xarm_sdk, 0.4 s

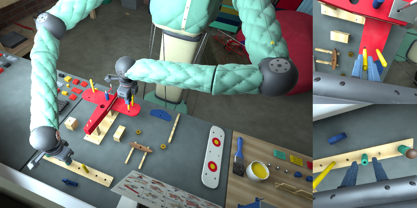R 931 -226 65, 0 0 -100, 0 -100 0, 36. L 598 -75 180, 0 0 -100, -100 0 0, 11. Base. Camera 1080 187 854, -60 -15 -78, -35 93 9
right.set_servo_cartesian([930.8, -225.7, 64.8, -179.9, 0.2, -0.1])
right.set_gripper_position(277)
left.set_servo_cartesian([598.5, -75.4, 180.2, -180.0, -0.1, -89.8])
left.set_gripper_position(84)
base.move(0.0, 0.0, 0.0)

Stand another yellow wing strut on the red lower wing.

right.set_servo_cartesian([931.2, -225.6, 35.1, -179.9, 0.1, -0.1])
left.set_servo_cartesian([599.2, -75.9, 159.8, -179.9, -0.1, -89.8])
left.set_gripper_position(0)
base.move(-0.1, -0.1, 0.0)
